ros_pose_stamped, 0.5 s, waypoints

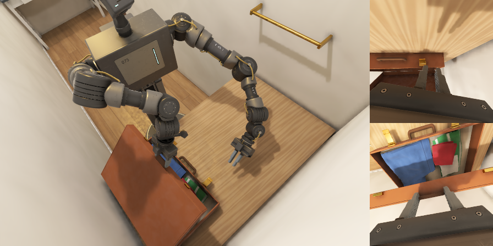R 553 -137 1122, 8 -39 -92, 98 20 0, 60. L 673 160 893, 27 -81 -52, 96 17 23, 19. Base. Camera 902 -93 1927, -48 14 -87, 49 86 -14
right_pose: {position: {x: 0.5526, y: -0.1373, z: 1.1218}, orientation: {x: 0.620, y: 0.758, z: -0.127, w: 0.155}}
right_gripper: {position: 0.0599}
left_pose: {position: {x: 0.6730, y: 0.1597, z: 0.8928}, orientation: {x: 0.603, y: 0.631, z: -0.230, w: 0.430}}
left_gripper: {position: 0.0191}
base: {forward: 0.0000, left: 0.0000, turn_left: 0.000}

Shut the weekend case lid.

right_pose: {position: {x: 0.5501, y: -0.1185, z: 1.1015}, orientation: {x: 0.622, y: 0.759, z: -0.121, w: 0.149}}
right_gripper: {position: 0.0540}
left_pose: {position: {x: 0.6730, y: 0.1603, z: 0.8925}, orientation: {x: 0.603, y: 0.631, z: -0.230, w: 0.430}}
